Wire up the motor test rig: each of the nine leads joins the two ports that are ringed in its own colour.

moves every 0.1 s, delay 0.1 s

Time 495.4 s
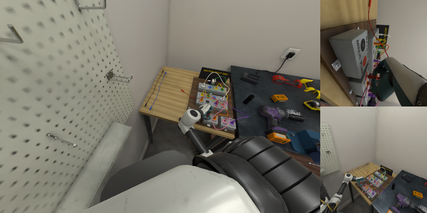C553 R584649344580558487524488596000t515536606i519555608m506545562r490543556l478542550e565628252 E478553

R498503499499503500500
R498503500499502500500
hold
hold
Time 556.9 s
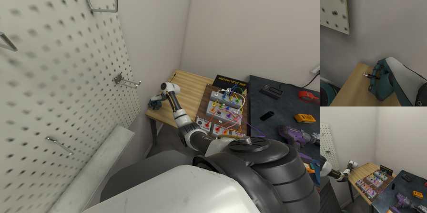C553 R491664368484593466411501546000t518535606i519555608m507544568r491540561l479540555e537619297 E478553

R532473499504509489500t502513493m500500497r499501497l500500498
R538473498505511487500t502515492i503486491m500500497l500501498
R540473497506512486500t502517491i503485490l500501498
R541474496507512486500m500501498r500501499
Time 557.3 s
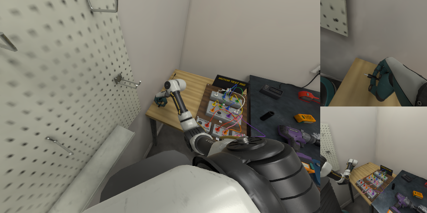C553 R505654369495596474419511558000t518535606i519555608m507544564r490541558l479541552e546622292 E478553

R540474495507512486500i503484490r500501499l500501499
R539475494506512487500r500501499
R540475494507512487500
R539476493507512486500
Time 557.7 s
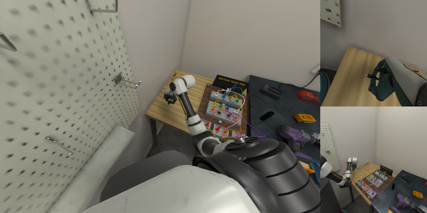C553 R521645367508598483432518571000t518536606i519555608m507545563r490542557l478542551e553623289 E478553

R538476493507512486500i503484489r500501499
R538476493507512487500
R538477492507512487500
R538478492507513487500
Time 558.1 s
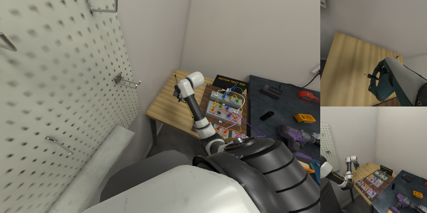C553 R540634365526596491453521586000t518536606i519555608m507545563r490543556l478542551e565622285 E478553

R538478492507513486500
R536479492507512486500
R536480492507512486500
R535482492507512487500
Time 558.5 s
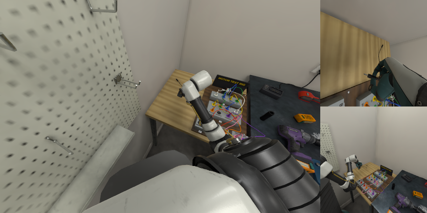C553 R557625362543590494473519595000t518536606i519555608m507545563r490543556l478542551e574619283 E478553

R536483492507513487500t503514492i503486491
R536486492507513486500t502513493i502487492
R535489492507513486500t502510494i502489493
R534494492506512486500t502509495i502491494
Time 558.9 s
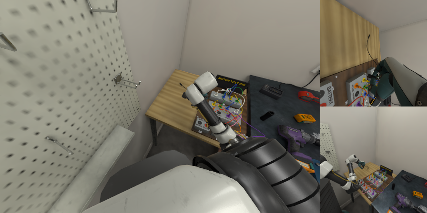C553 R573619358558581494494512599000t518536606i520555608m507545563r490543556l478542551e583615279 E478553

R536499492506512486500t501508496l500500499
R537507492506512487500i498492495
R538515492505513487500t502508496
R537524492504512488500
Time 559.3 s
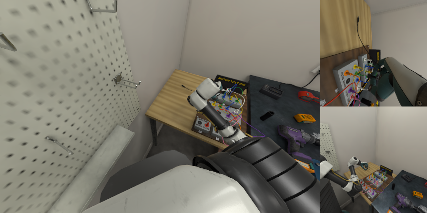C553 R589620355571570489513502599000t518535606i520555608m507545563r490543555l478542550e593610273 E478553

R535532492503510490500
R530537492502507492500
R523537493501505494500
R513532495
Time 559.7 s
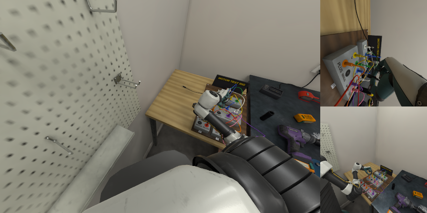C553 R604633351578560481527496596000t519535606i519555608m507545563r490543555l478542550e594611265 E478553

R505526497
R500516499
R499506500t500508496l500500501
hold
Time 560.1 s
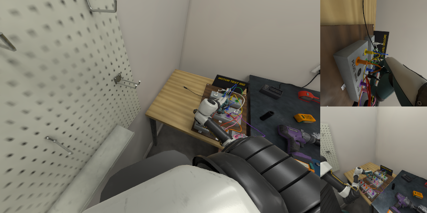C553 R607643350578559480528495596000t519535606i519555608m507545563r490543555l478542550e591614262 E478553

R499499500
hold
R499499500
hold
hold
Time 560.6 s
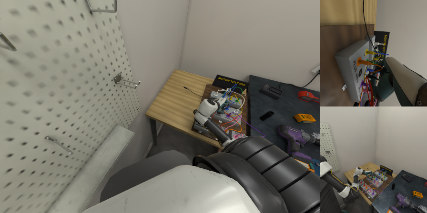C553 R607643350578559480528495596000t518535606i519555608m507545563r490543556l478542551e591614262 E478553

hold
hold
R498499501
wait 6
R500501500501500499500
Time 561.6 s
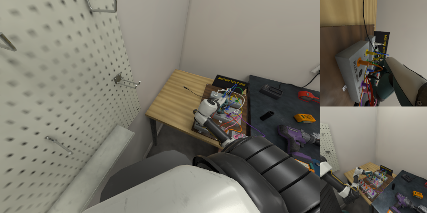C553 R607644351578559480528495596000t518535606i519555608m507545563r490543556l478542551e591614262 E478553

R502504500502500499500
R501506499
R500505500
R499504500
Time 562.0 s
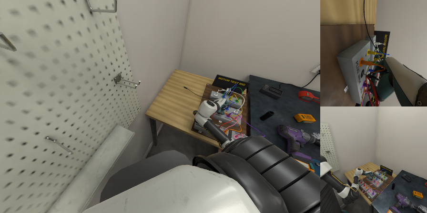C553 R607646350579559481528493596000t518535606i519555608m507545563r490543556l478542551e590615261 E478553

R499502500
R497501500
R496500501
R495499501
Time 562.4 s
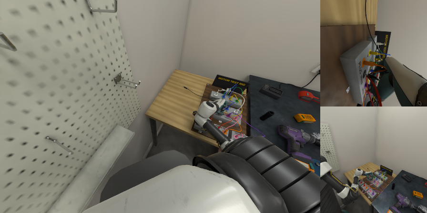C553 R607647351579559481528493596000t518535606i519556608m507545563r490543556l478542551e589616261 E478553

R494499502
R494499502t501510495i502490494l501500500
R494499502t501512494i502488493
Rt502514493i502486491
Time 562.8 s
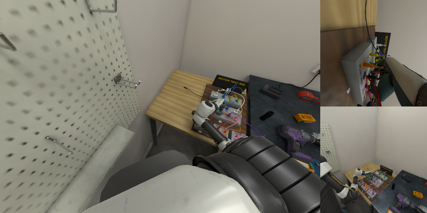C553 R605647351579559481528493596000t517535606i521556609m507545563r490543556l478542551e587617262 E478553

Rt502515491i500484489
Rt504517490i503483488
Rt504519489i504482487
R498499500
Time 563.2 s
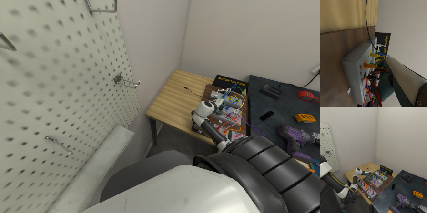C553 R605647351579559481528493596000t516535606i519555609m507545563r490543556l478542551e586617262 E478553

hold
Ri504481487
Rt504522486i505479484
R498499500501501500500t505524483i506477481
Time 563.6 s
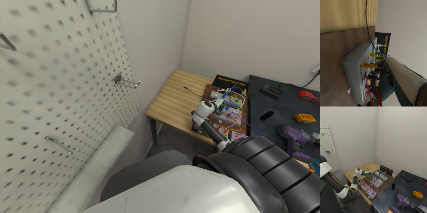C553 R605647351579559481528493596000t516536607i519555609m507545563r490543556l478542551e586617262 E478553

R498500500501502500500t505525483i506476481
R498501500501504500500
R497502500501505500500t505525482
R497503500501505500500
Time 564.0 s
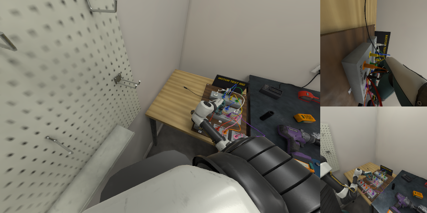C553 R605647351578559479532492594000t516536607i518556609m507545563r490543556l478542551e584619263 E478553

R498505500501505500500
R498505500500505500500t506525482i506475479
R498504500500505500500
hold
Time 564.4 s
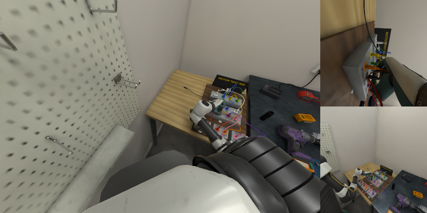C553 R604649351577559474538491592000t515536607i518556610m507545563r490543556l478542551e581620265 E478553

hold
hold
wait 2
R498503500499501500500
hold
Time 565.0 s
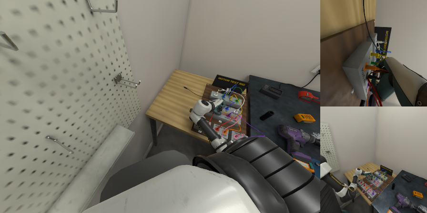C553 R605649351576559473539490591000t515537607i518556610m507545563r490543556l478542551e580621266 E478553

hold
hold
R498505500500498501500
R498506499501495500500t506526481
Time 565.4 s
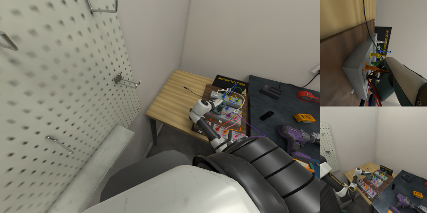C553 R605649351576558473540490591000t515536607i518556610m507545563r490543556l478542551e580621266 E478553

R497508499502491500500i507474478
R497509498501488500500
R498508498500486500500
R499507498500487500500
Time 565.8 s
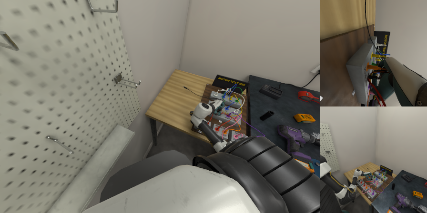C553 R604650352580558485527488596000t513537606i518557610m507545563r490543556l478542551e585619259 E478553

R499506498499491500500
R499506499499496501500
R500506499499498501500
hold
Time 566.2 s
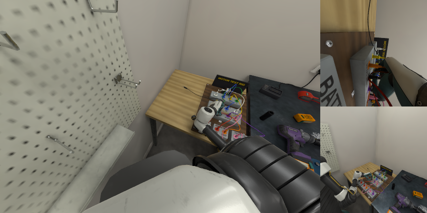C553 R604650352581558494516487598000t513537606i518557610m507545563r490543556l478542551e589616257 E478553

hold
hold
hold
R499507499501503500500
R499507499502505500500
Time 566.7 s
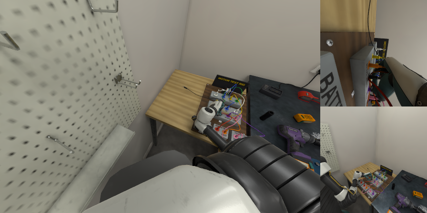C553 R604650352581558495515487598000t513537606i518557610m507545563r490543556l478542551e589616257 E478553

R499508500502509500500
R499508500501513501500
R499508500500514501500
R499507500499514501500
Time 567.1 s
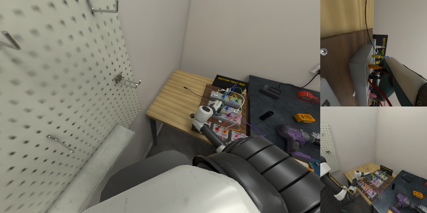C553 R604651352580558488526484595000t512538606i518557610m507545563r490543556l478542551e584619260 E478553

R499506500499510500500
R499506500499505500500
hold
hold
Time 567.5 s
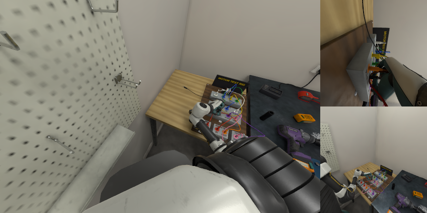C553 R604651352578558477539484591000t512537606i518557610m507545563r490543556l478542551e579622264 E478553

R499506499499501501500
hold
hold
R499502499t509524483i506474478
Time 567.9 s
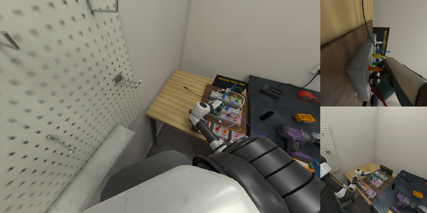C553 R604651352577559476539484591000t512538606i518557610m507545563r490543556l478542551e579622265 E478553

R499500499t508518489i505480485m500499503r500499502l500499501
R499499499t506504497i501495494m500499506r500498506l501499503
Rt505493500i499507497m500497508r500497507l501497506
Rt505492501i499509498m500499506r500499508l501498507
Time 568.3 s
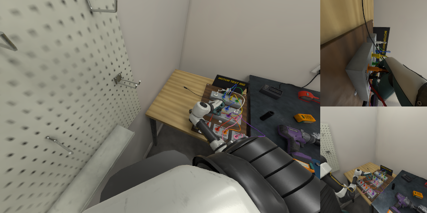C553 R604650351577559476540485591000t513537606i518557609m507544566r490541558l478541552e579621264 E478553

Rt504491501i499508499m499500502r500500506
Rt501496501i499506500m499501504r500500504
Rt500499500r500500503l500500501
hold
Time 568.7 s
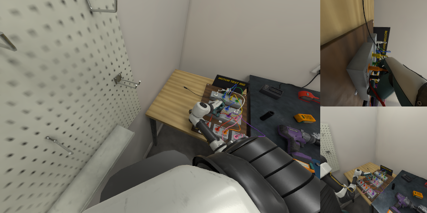C553 R604651351577559476540485591011t518529606i517567607m506543573r490540566l479539559e579622264 E478553

Ri500500501
R498496501i500499501
R492486504501500500500r499501501
R486473508503501501500i500498500r499501500
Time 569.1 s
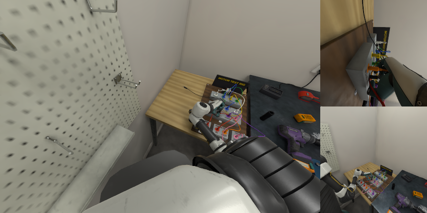C553 R603649351577559476540485590011t518529606i517567608m506543574r490540568l479539559e578622265 E478553

R483462512505502504500r500500499
R483455515507502506500i500498500r500500498
R482454519508502508500
R481457522510502511500r500500499
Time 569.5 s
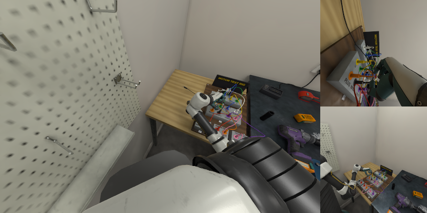C553 R597635357573566479543480588010t518529606i517566608m506543574r490540567l479539559e577621270 E478553

R481466527511502513500
R480476531511501515500
R479489534510501516500
R479497536509501516500
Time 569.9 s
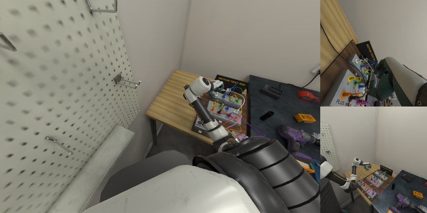C553 R587623371555583490550476583010t518529606i517565608m506543574r490540566l479539559e572619285 E478553

R480505538509501517500
R480510538509501517500
R480516538509501517500
R480520538509501517500
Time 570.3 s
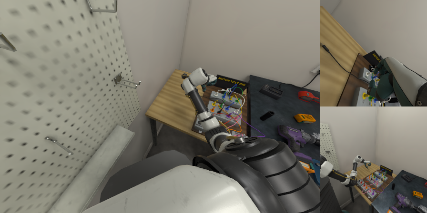C553 R578628388533594501557479579010t518529606i517565608m506543574r490540566l479539559e564617295 E478553

R481524538508502518500
R482527537508502518500
R482529536508502518500
R483531535508502518500
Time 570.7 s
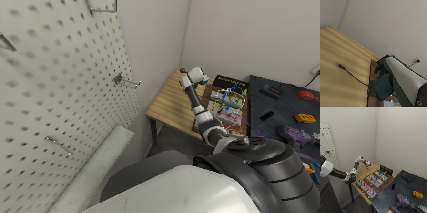C553 R570640404508599511564487576010t518529606i517565608m506543574r490540566l479539559e557614302 E478553

R484532533508503518500
R485532530509503518500
R485531526509502516500
R487528522508502514500
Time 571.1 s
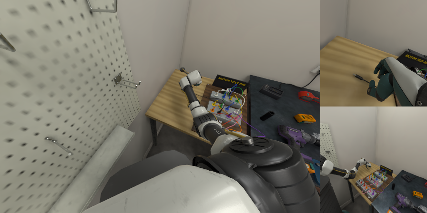C553 R562653418484596522569495572010t518529606i517565608m506543574r490540566l479539559e552610308 E478553

R490525515506502511500
R494520508504501507500
R498512502502500504500
R499504500
